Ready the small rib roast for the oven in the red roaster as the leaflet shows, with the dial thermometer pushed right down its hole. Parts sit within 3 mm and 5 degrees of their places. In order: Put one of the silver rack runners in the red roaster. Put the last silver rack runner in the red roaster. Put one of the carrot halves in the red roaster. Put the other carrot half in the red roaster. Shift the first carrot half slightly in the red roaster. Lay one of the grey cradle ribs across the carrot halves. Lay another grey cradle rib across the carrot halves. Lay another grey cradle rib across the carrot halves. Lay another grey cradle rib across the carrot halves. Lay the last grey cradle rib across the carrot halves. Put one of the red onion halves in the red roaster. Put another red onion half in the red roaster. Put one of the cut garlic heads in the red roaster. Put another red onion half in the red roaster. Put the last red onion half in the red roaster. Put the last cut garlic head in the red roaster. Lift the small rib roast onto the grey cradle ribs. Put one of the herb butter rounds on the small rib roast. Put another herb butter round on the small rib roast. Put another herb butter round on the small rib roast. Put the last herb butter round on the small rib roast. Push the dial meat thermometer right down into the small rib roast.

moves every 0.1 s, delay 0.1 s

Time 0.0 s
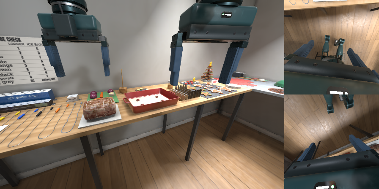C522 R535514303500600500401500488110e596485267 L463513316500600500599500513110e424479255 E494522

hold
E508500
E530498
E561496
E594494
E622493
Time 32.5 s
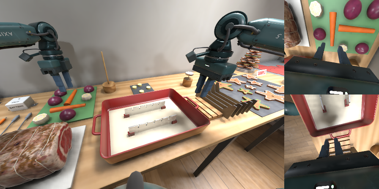C535 R567552331499600500469500595018e619515279 L415558343504599487479514597042e395506277 E497534

R546494517 L494530493e487514496
R536495514 L496529495e488515497
R526496510501500499500 L498521498e491515500
R513498505 L500512500e495510501
L500505500
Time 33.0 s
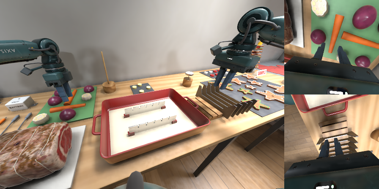C535 R585550338499600500469500595018e622517276 L414570341505599486470515594042e391512276 E497534

R500500500 L500501500
hold
hold
L500503500500500500494
L500505499
L500506499
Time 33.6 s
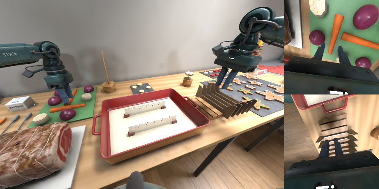C535 R586550338500600500469500595018e622517276 L413572341505599486470515594036e390514276 E497534

L500507500
L500512500
L500518499
L499519499
L500517500
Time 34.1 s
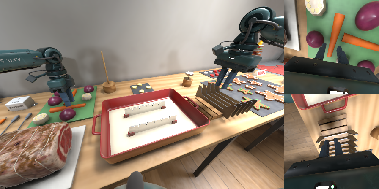C535 R586550338500600500469500595018e622517276 L414577341505599486470515594036e389516276 E497534

L500509501
L500503500
L500502500500500500483
hold
hold
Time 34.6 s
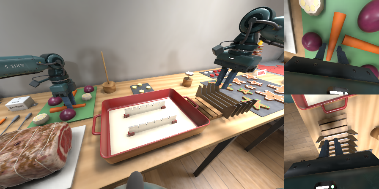C535 R586550338500600500469500595018e622517276 L413581341505599487470514594031e389517277 E497534

L500501499499500500500
hold
hold
L500501500500500500495
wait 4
L500491500
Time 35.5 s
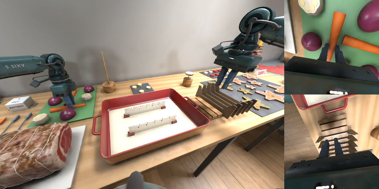C535 R586550338500600500469500595018e622517276 L413582341504599486470514594022e389517277 E497534

L501480499
L505465499
L511457497e508481498
L524459495e511479500
L538468492e513481502
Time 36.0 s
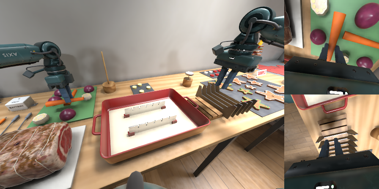C535 R586550338500600500469500595018e622517276 L416569340505599486470514594022e390512276 E497534

L547483490
L552494489
L553500489
L553502489500500500500
L553502489e522490512
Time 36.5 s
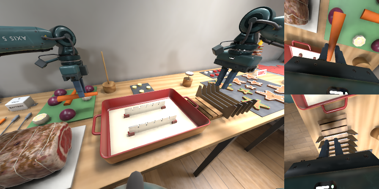C535 R586550338500600500469500595018e622517276 L440560335504599486470515594022e398505279 E497534

L554502489e525489512
L553502489e527490513
L553502489e529493514
L553502489e531494513
L554502489e534494513
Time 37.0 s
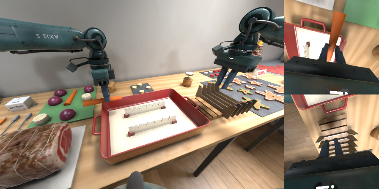C535 R586550338500600500469500595018e622517276 L469561329504599486470515594022e411501286 E497534

L553502489500501500500e536495512
L553502490e538496511
L553503489e539498509
L553503489e540500508
L550507489e540503507
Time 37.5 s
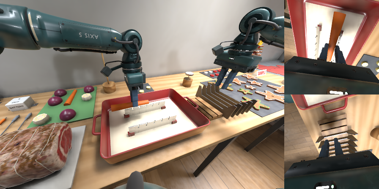C535 R586550338500600500469500595018e622517276 L498563324504599486471514595022e432498292 E497534

L544513491e536506506
L528517495e523507505
L512518498
L502512500
L500505500
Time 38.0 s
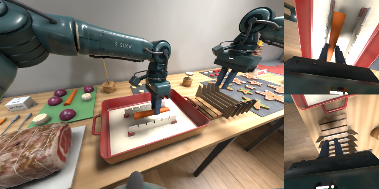C535 R586550338500600500469500595018e622517276 L516570320504599486471515595022e447501296 E497534

hold
hold
hold
L500508499500499499500
L500516498
L499523499
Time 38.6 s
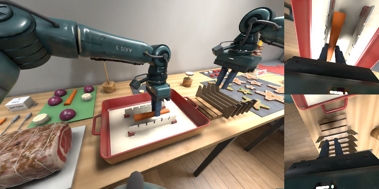C535 R586550338500600500469500595018e622517276 L517572320505599486470515594022e447502296 E497534

L499524501
L500521500
L500514500
L500507500
hold
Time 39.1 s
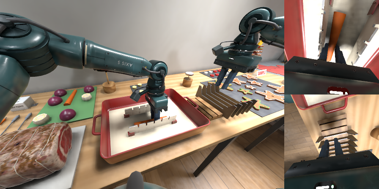C535 R586550338500600500469500595018e622517276 L517583319505599486470515594022e447506299 E497534

hold
L500502500500499500510
L500502500500499500506
L500503500500500500500
hold
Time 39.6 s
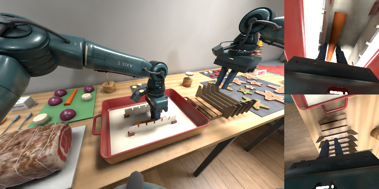C535 R586550338500600500469500595018e622518276 L517583319505599487469514594028e447506299 E497534

hold
hold
L500503501500500500491
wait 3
L500502498499500500494
L499500498
L498500498
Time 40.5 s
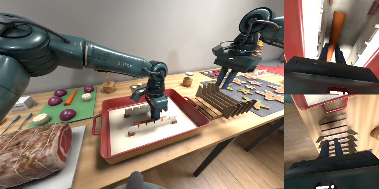C535 R586550338500600500469500595018e622518276 L516583320505599487469514594022e447506299 E497534

L497499498
L497500499
L498502500
L500503500
hold
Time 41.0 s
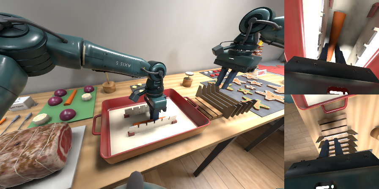C535 R586550338500600500469500595018e622517276 L515583319505599486469515594022e446506299 E497534

L500503500500500500510
L500503500500500500506
hold
hold
hold
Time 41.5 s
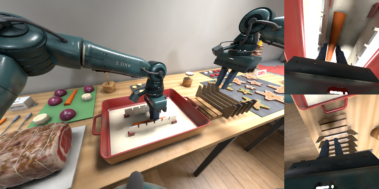C535 R586550338500600500469500595018e622518276 L516583319505599487469514594028e446506299 E497534

hold
hold
hold
hold
L500494501
L500483501
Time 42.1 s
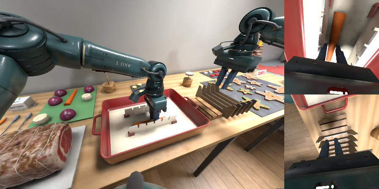C535 R586550338500600500469500595018e622518276 L515583319505599487469514594028e446506299 E497534

L500466500e497485491
L499454499e498480488
L499448500e497480487
L495449501500500500514e497482488
L485452506500496501500
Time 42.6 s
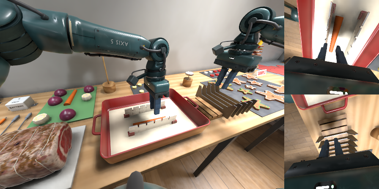C535 R586550338500600500469500595018e622517276 L515561319506599487469514594029e445496293 E497534

L473459510500491501500
L462473515501486502500
L454485518502481504500
L450494519502480505500
L449498520502481504500e473496490
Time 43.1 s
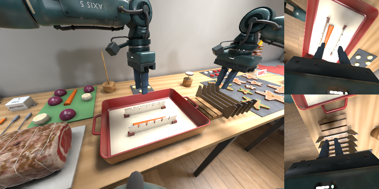C535 R586550338500600500469500595018e622517276 L499546325505599489451512586042e435492288 E497534

L450499520502481504500e475497490
L450499520502481504500e477499491
L449499519501481504500e479500492
L449499520502481504500
L449499520502481504500
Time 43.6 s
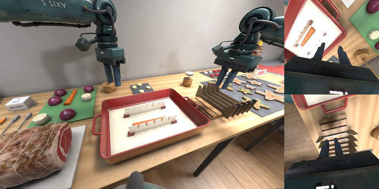C535 R586550338500600500469500595018e622517276 L472545336501600493423505564042e421491283 E497534

L450499519502481504500
L450499520502481504500
L450499520502481504500
L449499519502481504500
L449499519502481504500e490511504
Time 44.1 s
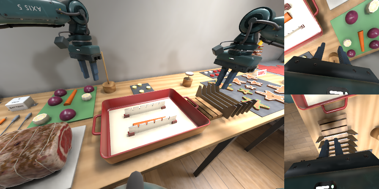C535 R586550338500600500469500595018e622517276 L442544347495600496404497529042e412494281 E497534

L450499519502482504500
L449500520502481504500
L450499519502481504500e499515511
L450502519502481504500
L454511518502482504500
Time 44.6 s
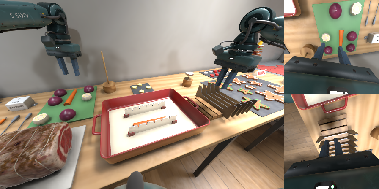C535 R586550338500600500469500595018e622517276 L417544356490599497401490497042e410500284 E497534

L461520515502483504500e500521515
L473530511501489503500e494522510
L485537506
L494539503
L499538501
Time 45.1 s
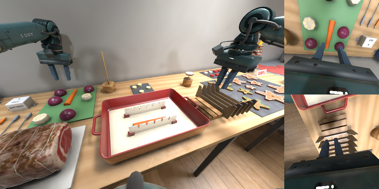C535 R586550338500600500469500595018e622517276 L399556363486599496405485474042e408511290 E497534

L500531501e489514499
L500524500e491513500
L500513500
hold
hold
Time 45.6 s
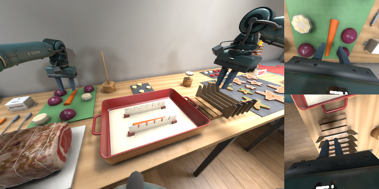C535 R586550338500600500469500595018e622517276 L398571363486599496405485474042e403517290 E497534

L500501500
hold
hold
hold
L500505500
L500511500
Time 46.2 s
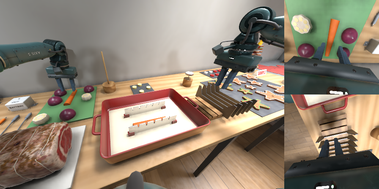C535 R586550338500600500469500595018e622517276 L398571363486599496405485474042e403517290 E497534

L500518499
L500521499
L500519500
L500513500
L500507500
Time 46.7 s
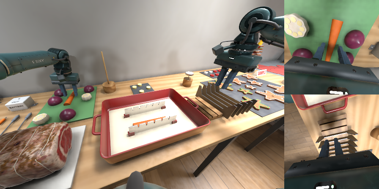C535 R586550338500600500469500595018e622517276 L399580363486599496404485474042e402520290 E497534

hold
hold
L500501500500500501477
hold
hold
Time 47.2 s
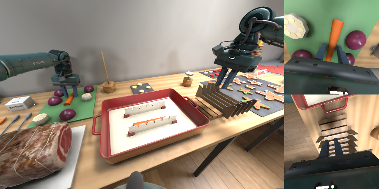C535 R586550338500600500469500595018e622517276 L399581363485599496405485474032e401521290 E497534

hold
hold
hold
L500500500500500500495
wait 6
L500490500
L500479500
L501465500
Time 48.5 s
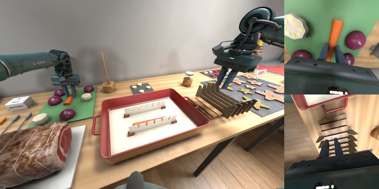C535 R586550338500600500469500595018e622517276 L398580363485599496405485474023e401520290 E497534

L501456500
L500449500
L501448499
L505448498
L511451496500502500500
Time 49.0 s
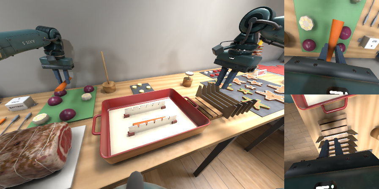C535 R586550338500600500469500595018e622517276 L399557363485599496405485474023e407512290 E497534

L524461492500509500500
L537475488500516500500
L545490485500520500500e492482484
L548501484499520500500e493486486
L549508484499520500500e495492491
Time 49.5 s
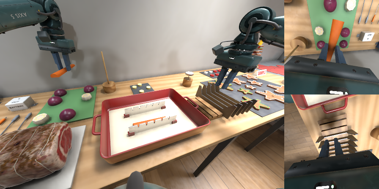C535 R586550338500600500469500595018e622517276 L414539358485599500401485494023e409503286 E497534

L550510484500520499500e497495494
L550510484500519499500
L550509484500519499500
L550509484500520500500
L549509484499520500500
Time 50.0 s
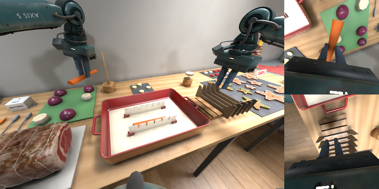C535 R586550338500600500469500595018e622517276 L440544350486599505406485529023e409499283 E497534

L549509484499519500500
L550510484500519500500e517496506
L550510484500519499500e519496507
L550509484500520499500e521498509
L550509485500520500500e523499510
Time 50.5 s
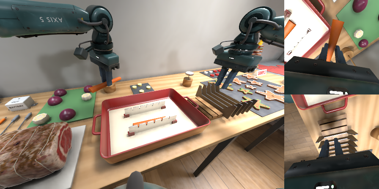C535 R586550338500600500469500595018e622517276 L467549341488599510423485561023e417497286 E497534

L550509484500520500500e526500510
L550509484499519500500e527501509
L549511484499519499500e529502509
L547516485500521499500
L544522486500521500500
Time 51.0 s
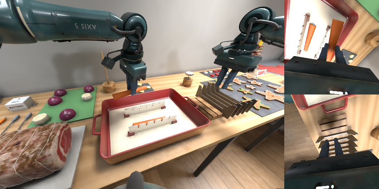C535 R586550338500600500469500595018e622517276 L497555332493599513453485587023e434498293 E497534

L534528490500514500500
L521532494
L509529497500501499500
L503522499
L501512500
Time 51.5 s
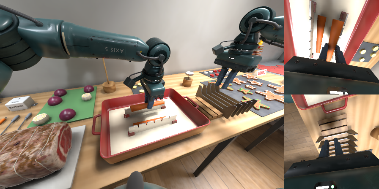C535 R586550338500600500469500595018e622517276 L509568328495599514468485594023e441503297 E497534

L500504500
L500501500
hold
hold
hold
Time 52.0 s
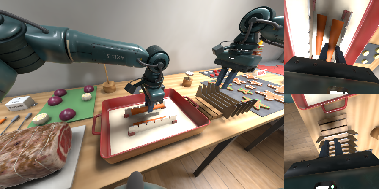C535 R586550338500600500469500595018e622517276 L510572328496599514468485594023e441505298 E497534

L500506500
L500514500
L500521499
L500522499
L500518500
L500512501
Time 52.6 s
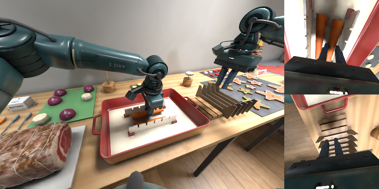C535 R586550338500600500469500595018e622517276 L510579327496599514468485594023e442508299 E497534

L500506500
hold
hold
L499502500499500500510
L499501500500500500506
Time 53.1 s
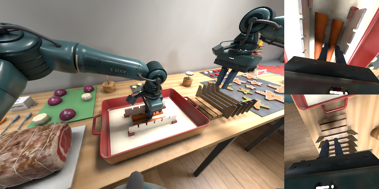C535 R586550338500600500469500595018e622517276 L510582328496599514468485594025e442509300 E497534

L500502499
hold
hold
hold
L500502499499500500491
hold
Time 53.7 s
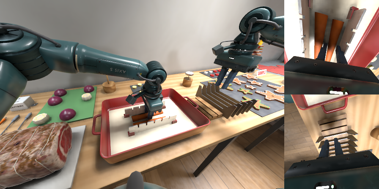C535 R586550338500600500469500595018e622517276 L510582328496599514469486594025e442509300 E497534

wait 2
L499501501500500500495
L498499500
L497499500
L497499499
hold
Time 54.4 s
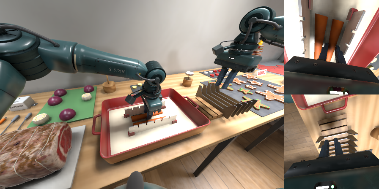C535 R586550338500600500469500595018e622517276 L509582327496599513469486594023e441509300 E497534

L499501500
L500502500
L500502500
L500502500500500500510
L500502500500500500506
hold
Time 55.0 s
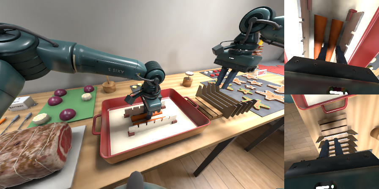C535 R586550338500600500469500595018e622517276 L509582328496599514468486594030e441509300 E497534

hold
hold
hold
hold
L500502500500500500490
hold
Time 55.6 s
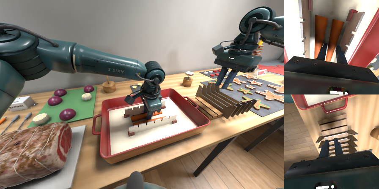C535 R586550338500600500469500595018e622517276 L509582327496599514469486594029e441509300 E497534

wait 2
L500501501
L501500501500500500495
L502499502
L502499501
L502500500
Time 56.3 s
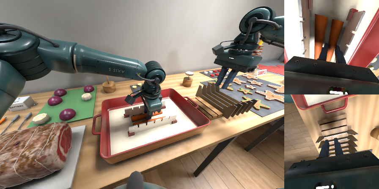C535 R586550338500600500469500595018e622517276 L509582328496599514469486594023e441509300 E497534

L501502500
hold
L500502500
L500502500500500500510
L500502500500500500506
hold
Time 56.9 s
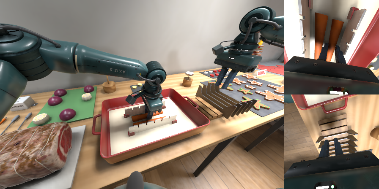C535 R586550338500600500469500595018e622517276 L509582328496599514469485594027e441509300 E497534

hold
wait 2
L500494499
L501484498499500500500
L504470495496500499500
L507464489491501497500e501489495
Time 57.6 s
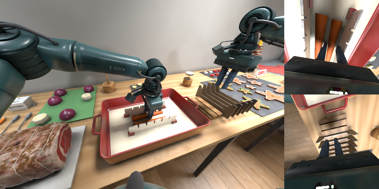C535 R586550338500600500469500595018e622517276 L510579327496599513469486594029e441508299 E497534

L512470482483501494500
L515482478478501493500
L512500484484501496500
L506512493
R500500500 L502511498
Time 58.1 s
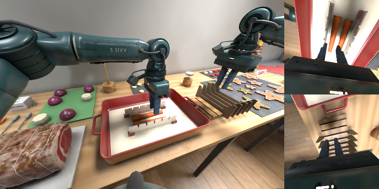C535 R586550338500600500469500595018e622517276 L515568319504599487470514594029e443509300 E497534

L500505500
L500502500
hold
hold
L500506501500500499500
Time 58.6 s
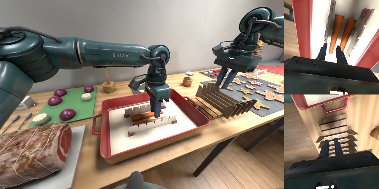C535 R586550338500600500469500595018e622517276 L516571319504599486470514594029e443511301 E497534

L500513501
L499520501499500499500
L500523501
L500520501
L500514500
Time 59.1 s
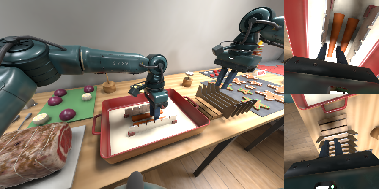C535 R586550338500600500469500595018e622517276 L516579319506599486470515594029e442515302 E497534

L500507499
L500503500
hold
L500500500500500500489
hold
hold
